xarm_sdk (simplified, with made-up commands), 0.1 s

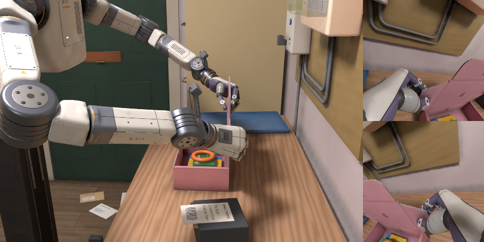R 594 -155 941, 1 82 -57, 100 -2 0, 3, tips 15 37 125, 21 55 126, 4 57 125, -13 53 122, -27 55 109. L 593 158 942, 2 -82 -57, -100 -2 -1, 2, tips 15 -37 125, 21 -55 126, 4 -53 126, -13 -52 122, -27 -56 109. Base. Camera 569 -1084 1331, -11 94 -34, 99 10 -2
right.set_servo_cartesian([593.7, -155.3, 940.9, -179.7, -54.9, 88.9])
right.set_gripper_position(29)
right.move_thumb(15.4, 37.5, 124.7)
right.move_index(20.9, 55.0, 125.9)
right.move_middle(4.2, 56.6, 125.4)
right.move_ring(-12.7, 53.4, 122.0)
right.move_little(-27.2, 54.9, 109.4)
left.set_servo_cartesian([592.6, 157.5, 941.9, -179.2, -55.0, -89.6])
left.set_gripper_position(14)
left.move_thumb(15.5, -37.4, 124.7)
left.move_index(20.9, -54.6, 126.3)
left.move_middle(4.0, -53.3, 125.6)
left.move_ring(-12.6, -52.4, 122.2)
left.move_little(-27.1, -56.4, 109.0)
base.move(0.0, 0.0, 0.0)

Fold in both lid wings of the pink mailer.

right.set_servo_cartesian([588.3, -153.8, 939.9, -179.7, -54.9, 84.4])
right.set_gripper_position(0)
right.move_thumb(14.4, 37.5, 124.7)
right.move_index(20.9, 50.8, 125.8)
right.move_middle(4.2, 51.6, 125.4)
right.move_ring(-12.7, 53.4, 121.0)
right.move_little(-27.1, 53.1, 109.3)
left.set_servo_cartesian([588.1, 154.3, 942.9, -179.2, -55.0, -85.6])
left.set_gripper_position(0)
left.move_thumb(15.5, -41.4, 122.7)
left.move_index(20.9, -51.6, 124.3)
left.move_middle(4.0, -52.3, 124.6)
left.move_ring(-12.6, -50.4, 121.2)
left.move_little(-27.1, -49.4, 109.0)
base.move(-0.2, -0.1, 0.0)
